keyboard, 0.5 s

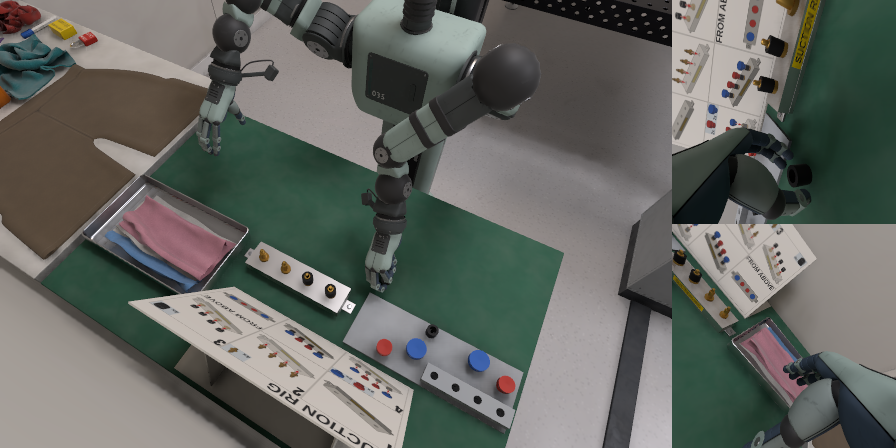R -236 626 608, 1 100 1, -50 1 -87, 81, tips 12 -11 103, 18 88 105, 4 90 105, -11 90 102. L 102 780 349, 35 92 -21, 56 -3 83, 36, tips 12 -16 104, 20 -64 105, 5 -63 105, -9 -34 55. Base. Camera 802, -1 85 52, 100 1 0

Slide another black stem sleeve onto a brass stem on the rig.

L> d3 s3 i7 q3 j14
